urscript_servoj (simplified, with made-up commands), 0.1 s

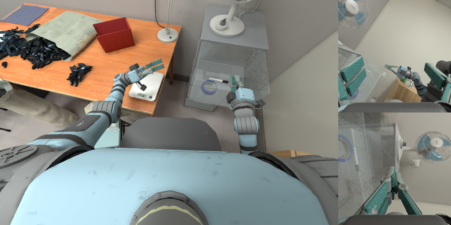R joints -16 18 138 -15 -44 -59, 428 -287 253, 98 -15 -15, 14 -3 99, 0. L joints 39 7 35 121 -101 -68, 471 65 273, 2 -89 45, -84 24 49, 120. Torso joints 263. Camera 79 2 655, 40 1 -92, 4 -100 0
right: servoj([-0.2870, 0.3141, 2.4153, -0.2637, -0.7766, -1.0321])
right: rq_move(255)
left: servoj([0.6834, 0.1162, 0.6150, 2.1065, -1.7599, -1.1909])
left: rq_move(0)
set_torso([0.263])

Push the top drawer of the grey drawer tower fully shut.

right: servoj([-0.4986, 0.2180, 2.3953, -0.5391, -0.5081, -0.8647])
right: rq_move(254)
left: servoj([0.6846, 0.1159, 0.6120, 2.1059, -1.7588, -1.1922])
